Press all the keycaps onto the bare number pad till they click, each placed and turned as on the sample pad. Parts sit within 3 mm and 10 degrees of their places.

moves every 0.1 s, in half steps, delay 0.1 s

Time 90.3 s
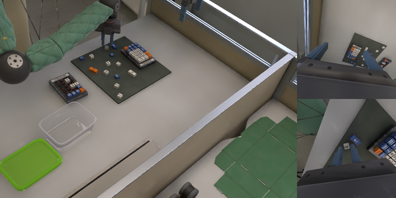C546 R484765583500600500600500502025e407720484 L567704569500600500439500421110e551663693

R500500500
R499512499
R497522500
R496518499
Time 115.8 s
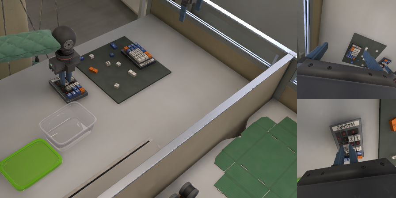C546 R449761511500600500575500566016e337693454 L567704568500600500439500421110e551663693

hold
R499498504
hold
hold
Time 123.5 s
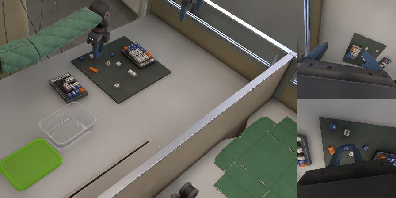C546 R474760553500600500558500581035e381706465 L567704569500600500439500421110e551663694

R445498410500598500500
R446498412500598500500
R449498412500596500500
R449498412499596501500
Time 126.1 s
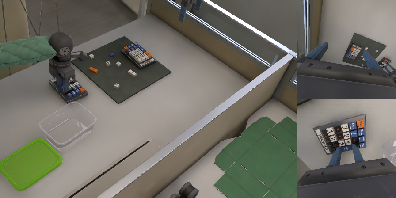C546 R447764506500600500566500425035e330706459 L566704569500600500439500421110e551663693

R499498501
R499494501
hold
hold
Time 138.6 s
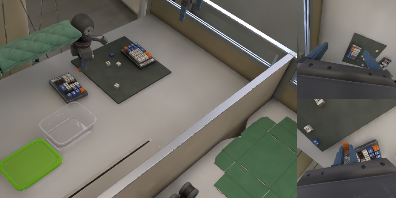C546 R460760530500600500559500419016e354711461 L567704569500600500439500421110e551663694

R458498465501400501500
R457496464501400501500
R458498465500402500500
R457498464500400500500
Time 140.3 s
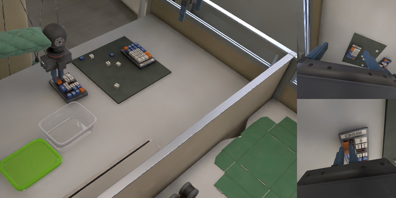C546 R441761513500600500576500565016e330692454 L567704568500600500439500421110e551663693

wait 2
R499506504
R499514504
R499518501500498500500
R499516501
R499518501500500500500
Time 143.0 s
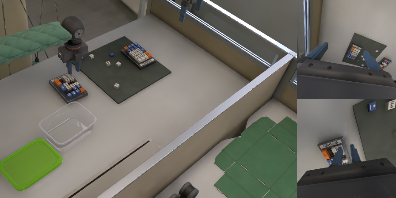C546 R459761534500600500582500557025e362703459 L567704568500600500439500421110e551663693

R585498599499514499500
R584498598499514499500
R584504598500514500500
R582510594501514499500
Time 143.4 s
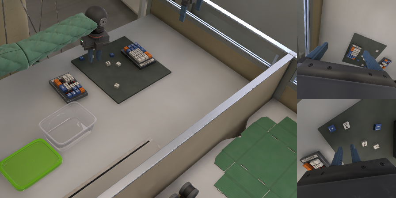C546 R478762555499600500588501548025e391711470 L567704569500600500439500421110e551663694

R565514577500512497500
R545512554500508497500
R523506528
R504500507500502500500
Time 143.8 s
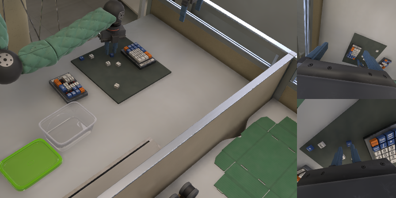C546 R491765570500600500591500541025e404715479 L567704569500600500439500421110e551663693

hold
hold
hold
hold
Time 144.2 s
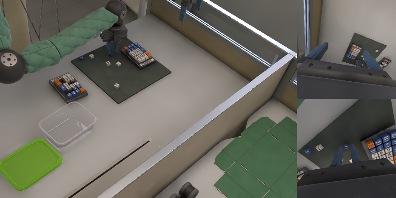C546 R491765570499600500591501540025e405715480 L567704569500600500439500421110e551663693

hold
R497498497
hold
hold
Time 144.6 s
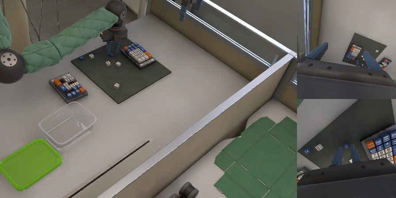C546 R491765570499600500591501540025e404715479 L567704569500600500439500421110e551663693

hold
hold
R496512501
R496524501501500499495
R497518500
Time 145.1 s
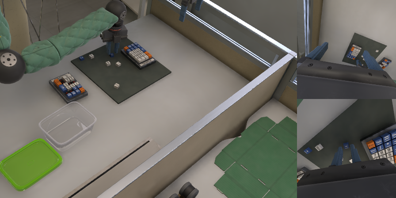C546 R491766570500600500591501540025e404716480 L567704569500600500439500421110e551663693

hold
R497496503500500500495
R496496501
R497498500500500500495
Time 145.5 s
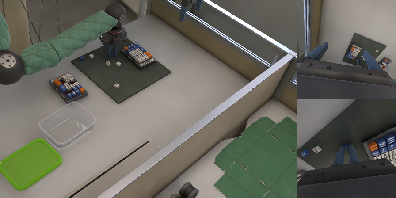C546 R491768570500600500591500540016e404717480 L567704569500600500439500421110e551663693

hold
R497500500500500500495
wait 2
R496484499
R493468493500506500500
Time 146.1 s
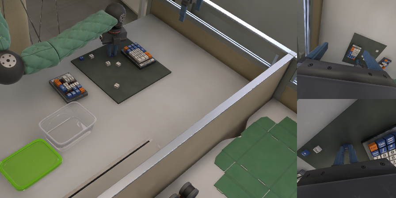C546 R491767570500600500591500540015e404716480 L567704569500600500439500421110e551663693

R480456466500538500500
R464454437500572500500
R452470420500592500500
R448488416500600500500e411526475
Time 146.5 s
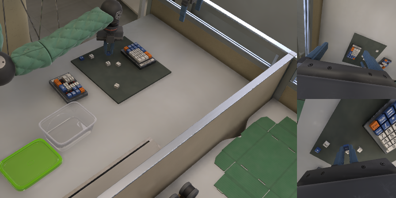C546 R485759559500600501600500496015e392716474 L567704569500600500439500421110e551663693

R448498413499602501500e408530480
R449500414499602501500
R449500414497602500500
R448498413499602499500
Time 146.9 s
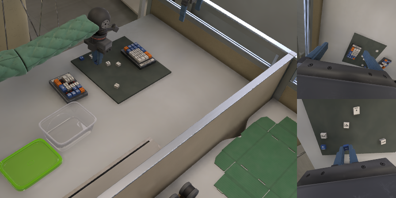C546 R474759540500600500569500427015e371721469 L567704569500600500439500421110e551663694

R448498413500602500500
R449498412500602500500
R449498412499604501500
R449498414499602501500
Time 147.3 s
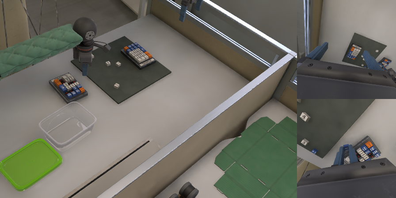C546 R464759523500600500509500400015e356722467 L567704569500600500439500421110e551663694

R449498414500602500500
R451500419500598500500
R458502431499582501500
R470504451499560501500
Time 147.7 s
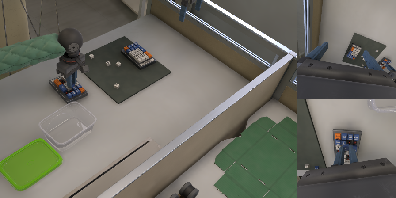C546 R454760505500600501439501420015e337722466 L567704569500600500439500421110e551663694

R484502473499532499500
R496500493499510499500
R500498500
hold
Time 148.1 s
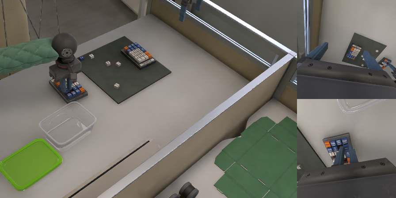C546 R451760500500600500424500435015e331722466 L567704569500600500439500421110e551663693

hold
hold
R500496503
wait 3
R499506504
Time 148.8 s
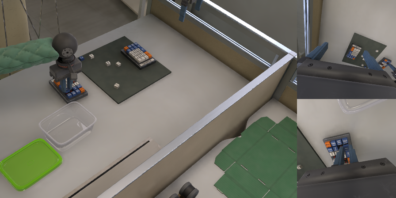C546 R451760501500600500425500434015e331722466 L567704568500600500439500421110e551663693

R499514504
R499516504
R499516501
R499518501
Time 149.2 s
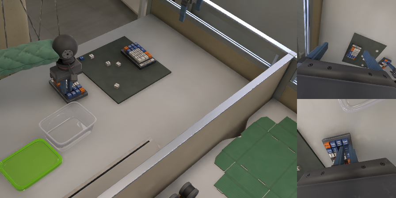C546 R452763501500600500424500434015e331723467 L567704569500600500439500421110e551663693

R499518501
R500508503
R500498503
R500496503
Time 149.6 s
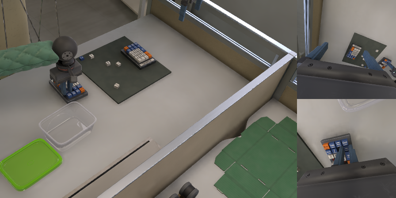C546 R451764501500600499424500434016e331723467 L567704569500600500439500421110e551663693

hold
hold
hold
R497494503500500500510
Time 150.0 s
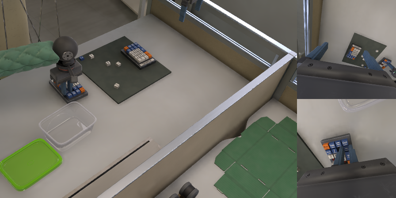C546 R452764501500600500425500434015e331723467 L567704568500600500439500421110e551663693

R497496503501500501506
hold
hold
R499494501
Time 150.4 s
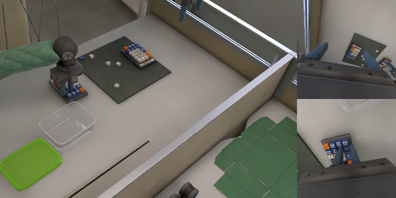C546 R451764501500600500425500434021e331723467 L567704569500600500439500421110e551663694

R500484503
R504476510500502500503
R529480545
R555490581499502499500
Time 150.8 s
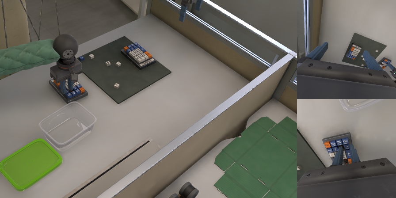C546 R452761503500600500424500435024e335724467 L567704569500600500439500421110e551663694

R572496606e618522514
R575498615500502500500e629496505
R578496618500504500500e635494511
R574498616e633496521
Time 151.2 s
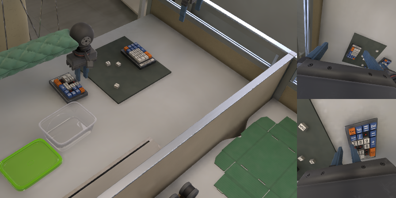C546 R468761525500600500423500436024e360726470 L567704569500600500439500421110e551663693

R575504618501502499500e632498531
R572512609501504499500e619512543
R556516588
R541514567
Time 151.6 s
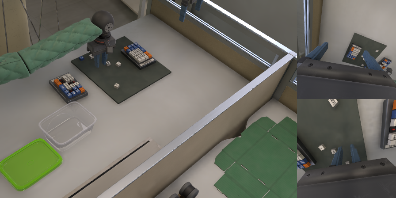C546 R484763549500600500421500438024e385728478 L567704569500600500439500421110e551663693

R519506532
hold
R497498500
hold
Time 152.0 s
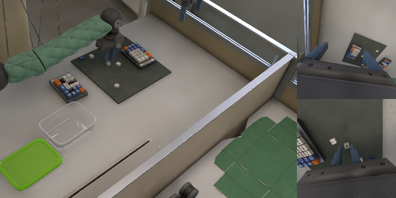C546 R488765555500600500421500438024e389730480 L567704569500600500439500421110e551663693

R497500500
R499512499
R499522499500498500500
R499518499
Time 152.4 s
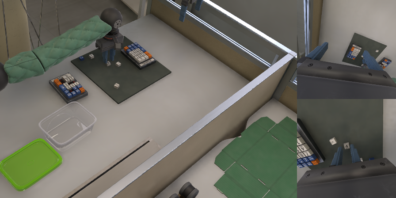C546 R488767555500600500422500438024e388731481 L567704569500600500439500421110e551663693

hold
hold
R497496500500500500495
hold
R497496500
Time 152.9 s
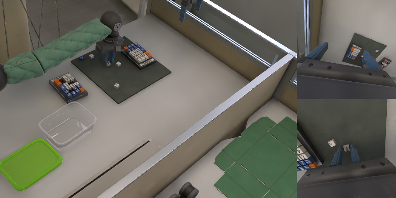C546 R488768555500600500422500437024e388731481 L567704569500600500439500421110e551663693

hold
hold
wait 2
R497498500500500500495
hold
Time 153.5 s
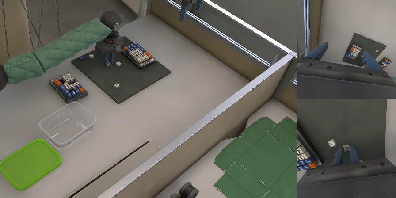C546 R488768555500600500422500438015e388731481 L567704569500600500439500421110e551663693

R497498500500500500495
hold
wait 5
R497498497
hold
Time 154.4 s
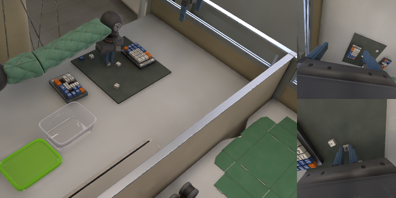C546 R488768555500600500422500437016e388731481 L567704569500600500439500421110e551663693

hold
R497498500
hold
R497496500
R497484500
R491468492
R465458461
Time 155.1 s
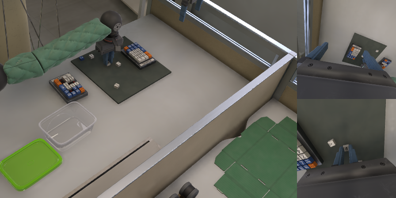C546 R488767555500600500422500437016e388730480 L567704569500600500439500421110e551663693

R435456426500498500500
R416470405500496500500
R411486400
R412498401500498500500
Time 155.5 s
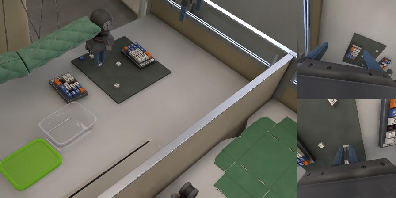C546 R474760539500600500423500436016e367722469 L567704569500600500439500421110e551663693

R415500401500496500500
R429502418
R448504441
R474504469
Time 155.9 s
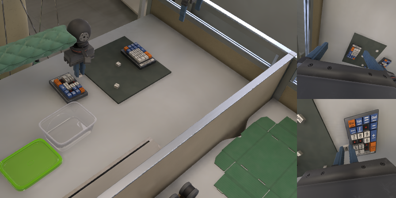C546 R458760520500600500424500435016e345715462 L567704569500600500439500421110e551663694

R491500492
hold
hold
R499498501
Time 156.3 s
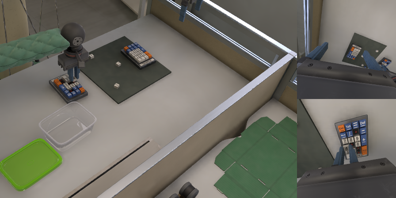C546 R456761517500600500424500435016e343715462 L567704568500600500439500421110e551663693

hold
R499498501
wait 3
R499506501
R497514503
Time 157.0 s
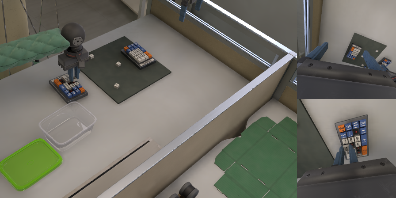C546 R456761517500600500424500435016e343715462 L567704569500600500439500421110e551663693

R497518503
R499518501
R500518500
R499518501
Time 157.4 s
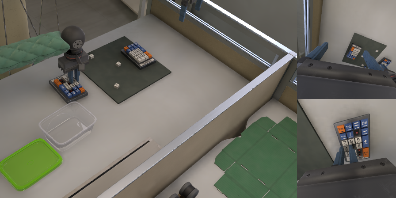C546 R456764517500600500424500435016e343716463 L567704569500600500439500421110e551663693

R499510501
R499500501
R499498501
hold
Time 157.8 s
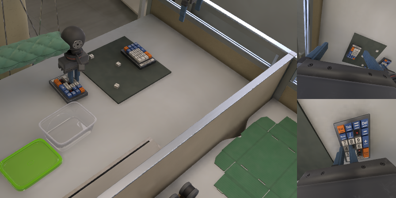C546 R456765517500600500424500435016e343717463 L567704568500600500439500421110e551663693

hold
hold
R499498501500498500510
R499498501500498500506
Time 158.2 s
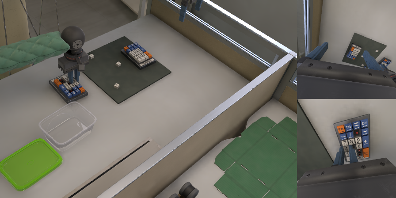C546 R456765517500600500424500435016e343717463 L567704569500600500439500421110e551663693

hold
hold
hold
hold
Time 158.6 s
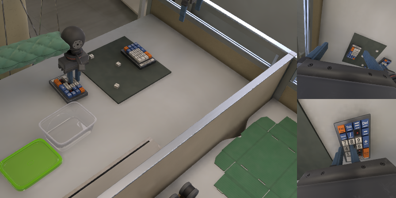C546 R456765517500600500425500434022e343717463 L567704569500600500439500421110e551663693

R499496501
R499484501
R507474501500498500503
R544480504500490500500
R584492509500480500500
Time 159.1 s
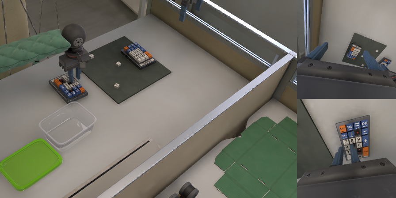C546 R460761518500600500427500432023e347716463 L566704569500600500439500421110e551663694

R608498513500474500500e613506515
R619498512500470500500
R618504511500470500500
R609510511499472499500
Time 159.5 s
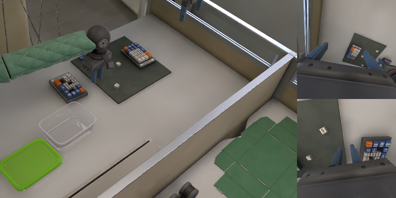C546 R482762520499600500440500420025e365717465 L567704568500600500439500421110e551663693

R588512510499478499500
R564512506499484499500
R534506502500490497500
hold
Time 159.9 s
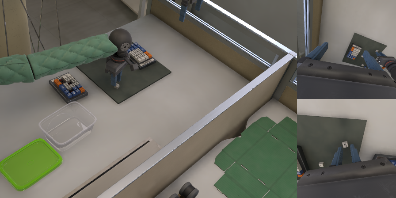C546 R500765521499600500454500411025e384717471 L567704569500600500439500421110e551663694

hold
R497498500
R497502500500500500500
R497512500
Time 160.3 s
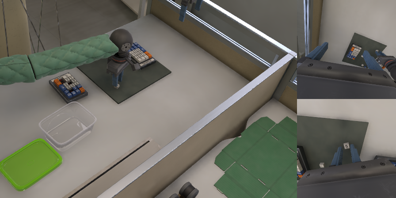C546 R500765521500600500454500411025e384717471 L567704569500600500439500421110e551663694

R499520499500498500500
R497516500
hold
hold
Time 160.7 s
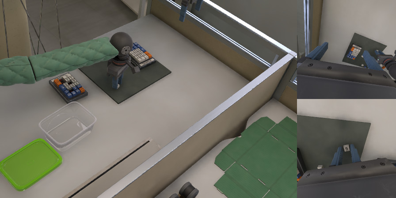C546 R500768521500600500455500411025e384718471 L567704569500600500439500421110e551663694

R497496500500500500497
hold
hold
R499496499500500500497
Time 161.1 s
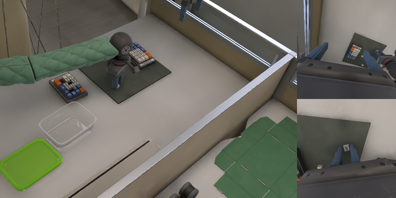C546 R500768521500600500455500411022e384718471 L567704569500600500439500421110e551663694

hold
R497496500500500500497
hold
R497498500501500499497
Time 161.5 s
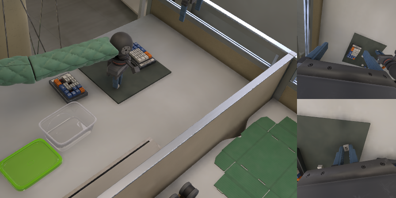C546 R500768521500600500455500411016e384718471 L567704569500600500439500421110e551663694

hold
R496502499500500500497
hold
R497504500500500500497
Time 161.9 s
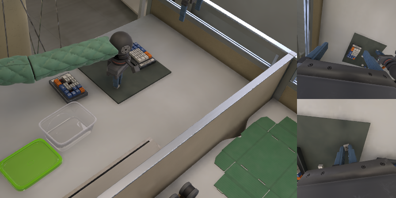C546 R500767521500600500455500411012e384718471 L567704569500600500439500421110e551663694

hold
R496504499499500501497
hold
R496502499500500500497
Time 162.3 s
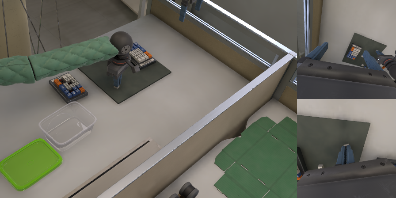C546 R500768521500600500455500411004e384718471 L567704569500600500439500421110e551663693

hold
hold
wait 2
R497490500500500500506
R497480500500500500524
